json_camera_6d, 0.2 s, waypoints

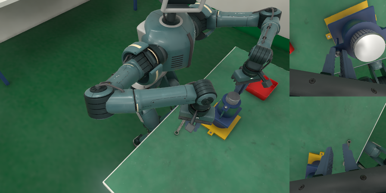R 173 114 771, 0 61 80, -97 -18 14, 21. L 422 -27 929, -1 61 79, -97 17 -15, 12. Base. Camera 912, 0 -61 -79
{"right": {"position": [0.173, 0.114, 0.771], "rotation": [-0.229, 0.775, -0.590, -0.973, -0.180, 0.141], "gripper": 0.021}, "left": {"position": [0.422, -0.027, 0.929], "rotation": [0.226, 0.772, -0.594, -0.974, 0.174, -0.145], "gripper": 0.012}, "base": [0.000, 0.000, 0.000]}

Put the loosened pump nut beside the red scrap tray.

{"right": {"position": [0.173, 0.114, 0.771], "rotation": [-0.229, 0.775, -0.589, -0.973, -0.180, 0.141], "gripper": 0.021}, "left": {"position": [0.422, -0.026, 0.929], "rotation": [0.659, 0.600, -0.454, -0.752, 0.516, -0.409], "gripper": 0.000}, "base": [0.000, 0.000, 0.000]}
